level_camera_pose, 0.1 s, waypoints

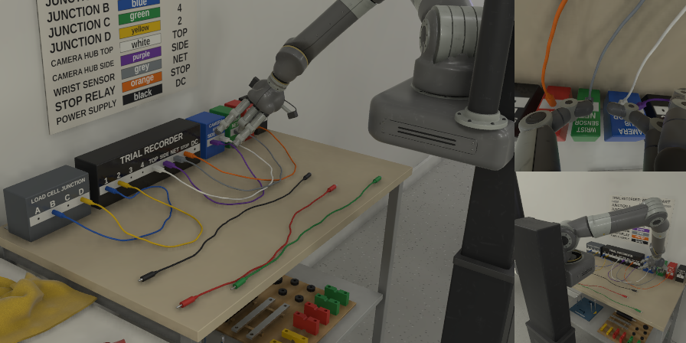R -15 689 1904, -47 86 21, -47 -4 -88, 21, tips 0 -23 158, 30 123 159, 0 21 160, -30 123 158. Base. Camera 761, 1 40 92, 100 -3 0
R496672726453586521453496412021t500500500i500500500m500500500r500500500 B500500500

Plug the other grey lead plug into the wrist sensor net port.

R493669703451587510472496404020i500505495r500501499
